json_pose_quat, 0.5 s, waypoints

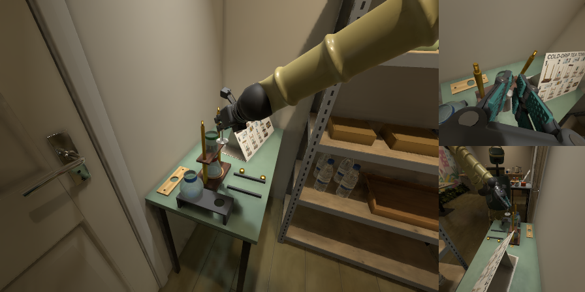R 712 -43 999, 74 32 -58, 40 -92 1, 13. Head -3 33. Camera 139 -4 1274, 84 -4 -54, -5 -100 0
{"arm": {"position": [0.712, -0.043, 0.999], "rotation": [0.090, -0.871, -0.185, -0.447], "gripper": 0.013}, "head": [-0.052, 0.576]}

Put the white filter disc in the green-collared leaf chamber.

{"arm": {"position": [0.722, -0.026, 1.020], "rotation": [0.097, -0.867, -0.198, -0.446], "gripper": 0.000}}
